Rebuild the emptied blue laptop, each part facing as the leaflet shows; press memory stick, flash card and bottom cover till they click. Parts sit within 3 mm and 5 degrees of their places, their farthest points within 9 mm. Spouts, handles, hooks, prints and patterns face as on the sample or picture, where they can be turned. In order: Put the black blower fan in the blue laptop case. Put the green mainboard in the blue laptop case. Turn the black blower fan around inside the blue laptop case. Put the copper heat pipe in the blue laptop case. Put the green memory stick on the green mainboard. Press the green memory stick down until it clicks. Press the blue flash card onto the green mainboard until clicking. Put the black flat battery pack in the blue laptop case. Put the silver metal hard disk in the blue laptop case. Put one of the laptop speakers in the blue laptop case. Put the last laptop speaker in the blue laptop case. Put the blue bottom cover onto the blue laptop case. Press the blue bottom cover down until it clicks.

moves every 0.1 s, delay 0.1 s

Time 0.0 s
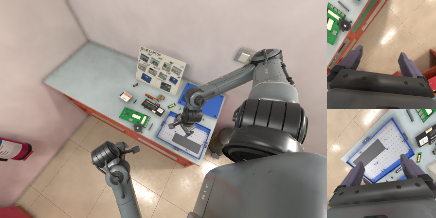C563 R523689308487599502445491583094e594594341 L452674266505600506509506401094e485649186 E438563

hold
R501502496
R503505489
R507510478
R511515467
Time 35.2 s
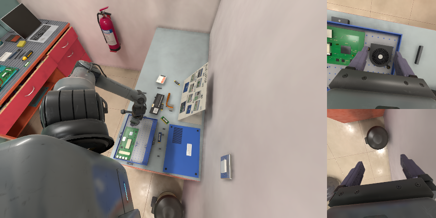C563 R507703175510599508598491484094e495610089 L443729342467594508524500597067e415609345 E570563

L522483517500517501500
L525494518500518501500
L526500519500519501468
L526500519501519501500
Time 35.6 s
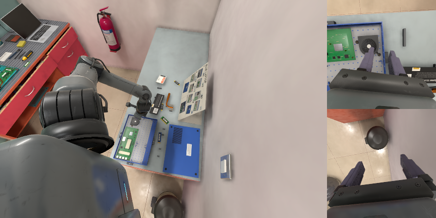C563 R507703174510599508598491484094e495610088 L452724349469594516546500589031e419608347 E570563

L526500519501519501500
L526500519501519501500
L526500519501519500500
L526500519501519500500
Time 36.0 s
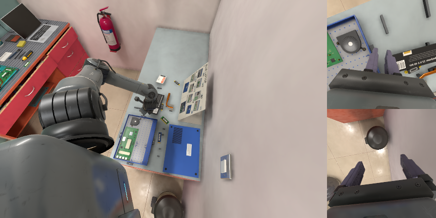C563 R507703175510599508598491484094e495610089 L464724358473593525570500572021e424611347 E570563

L526500519501519500500
L526500519501519500500
L526500519501519501500
L526500519501520501500
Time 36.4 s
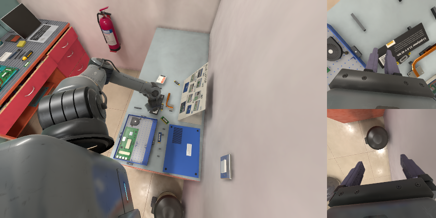C563 R507703175510599508598491484094e495610089 L475725366482593533587500549021e428611348 E570563

L527500518501520500500
L526500518501519500500
L527500518501519500500
L528499517501519499500
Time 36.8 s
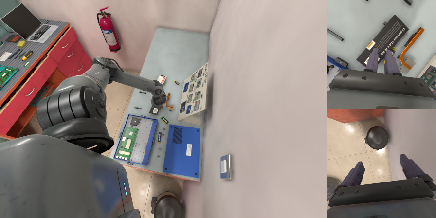C563 R507703175510599508598491484094e495610089 L487725374491592538598500521021e432611349 E570563

L527499518501519499500
L526500518501519500500
L527502517501520500500
L526504516501518500500
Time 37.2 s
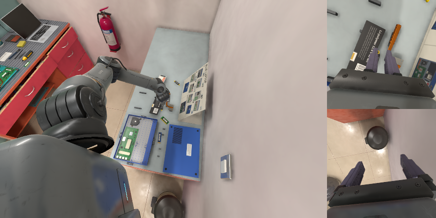C563 R507703175510599508598491484094e495610088 L499725382503591540600500492021e437611350 E570563

L517510511501512500500
L508515505500507499500
L502512501
hold
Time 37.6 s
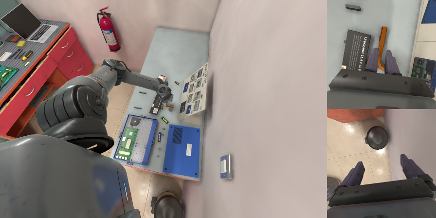C563 R507703174510599508598491484094e495610089 L505730386510591540597500475021e442614349 E570563

hold
hold
L500507499501500501500
L500513499
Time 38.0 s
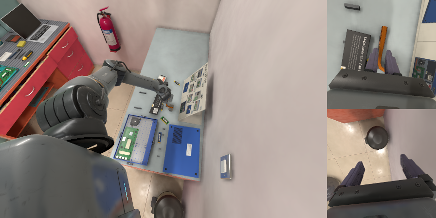C563 R507703175510599508598491484094e495610089 L505730387510591540597500476021e441614349 E570563

L500514498501500500500
L499510500
L499506501
L501502500
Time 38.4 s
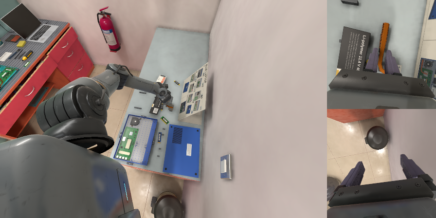C563 R507703175510599508598491484094e495610089 L505735386510591541597501475021e444618347 E570563

hold
L500500500500500500479
hold
hold
hold
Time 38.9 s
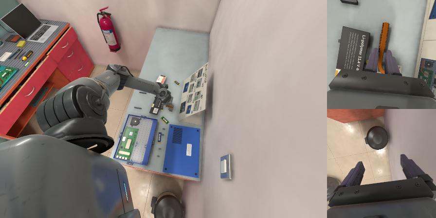C563 R507703175510599508598491484094e495610089 L505736386510591541597500475014e444618347 E570563

hold
hold
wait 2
L500490499
L497480497
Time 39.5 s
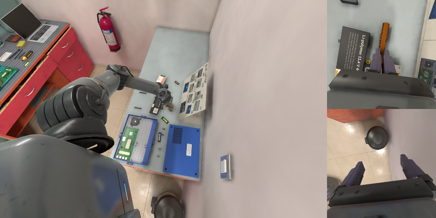C563 R507703174510599508598491484094e495610089 L505734386510591541597500475009e443617347 E570563

L486473492
L474473483500499500500
L464482474
L458494469
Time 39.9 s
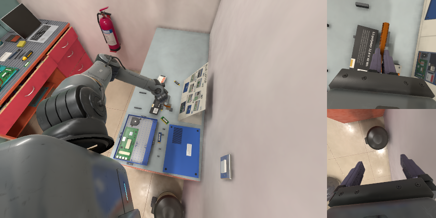C563 R507703175510599508598491484094e495610088 L498724381510590542597500476009e436609351 E570563

L456500467499499500500
L455501467
L455500468500499500500
L455500467
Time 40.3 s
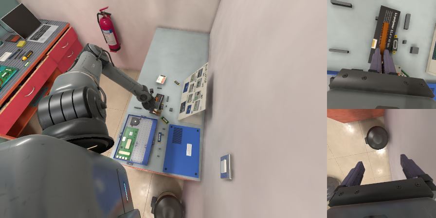C563 R507703175510599508598491484094e495610088 L478724366509591541597500477009e426599354 E570563

L455500467500499500500
L455500468500498500500
L456500468
L456501467
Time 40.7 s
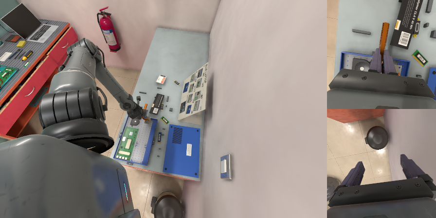C563 R507703175510599508598491484094e495611088 L458723351508591541598500480009e420594354 E570563

L455501467500499500500
L456501468
L460506471501499500500
L465512475501499500500
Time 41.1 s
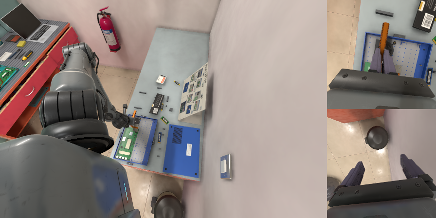C563 R507703175510599508598491484094e495611088 L437725335507591542598501481009e414597350 E570563

L478517484
L491518494
L499511499
L501504500
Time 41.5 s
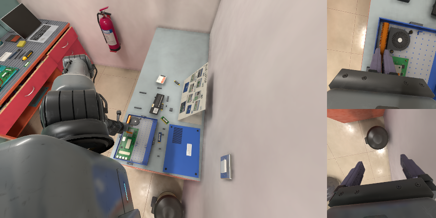C563 R507703175510599508598491484094e495610089 L431731331507590542598501481009e411603346 E570563

hold
hold
L500503500
L500507501499501499500
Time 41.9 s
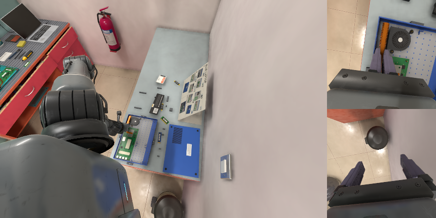C563 R507703175510599508598491484094e495611089 L431732331507590542598501481009e411604345 E570563

L500508500
L500506501500500500510
L500503500500500500505
L500501500
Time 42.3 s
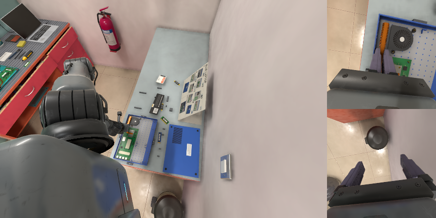C563 R507703174510599508598491484094e495610089 L431735331508591541598500481009e411606344 E570563

hold
hold
hold
hold
hold
